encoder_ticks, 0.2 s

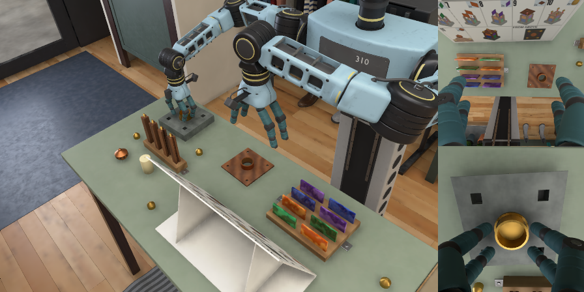R joints 104 107 -117 107 -98 77 90, 316 -530 59, 0 0 -100, -1 100 0, 48, tips 19 -32 131, 19 33 132, -19 31 131, -19 -31 131. L joints 107 6 -80 84 -74 103 -9, 408 -52 314, 0 0 -100, 0 -100 0, 112, tips 19 66 131, 19 -66 131, -19 -66 131, -19 66 131. Torso joints 728. Base. Camera 902 434 895, -45 -59 -67, -74 67 -10
3227,3271,714,3261,930,2930,3074,48,19,-32,131,19,33,132,-19,31,131,-19,-31,131,3265,2115,1133,2998,1205,3217,1943,112,19,66,131,19,-66,131,-19,-66,131,-19,66,131,728,0,0,2048

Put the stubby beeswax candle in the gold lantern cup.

3243,3270,786,3278,952,3017,3063,42,19,-29,131,19,30,131,-19,28,131,-19,-27,131,3265,2116,1133,2998,1205,3217,1943,112,19,66,131,19,-66,131,-19,-66,131,-19,66,131,728,0,0,2048
